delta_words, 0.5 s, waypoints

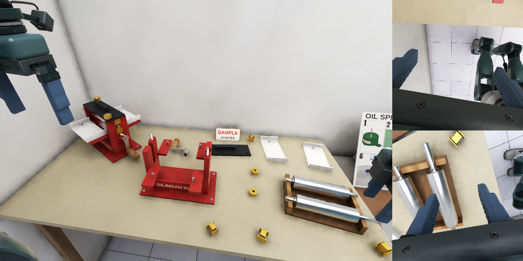R 417 381 269, 0 100 0, -31 1 -95, 58. L -275 152 294, 0 100 0, 94 0 -33, 110. Base. Head 19 33. Camera 529, 0 55 84, 100 0 0

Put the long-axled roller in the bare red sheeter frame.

R down 1 ccw 1 L right 0 B526562505
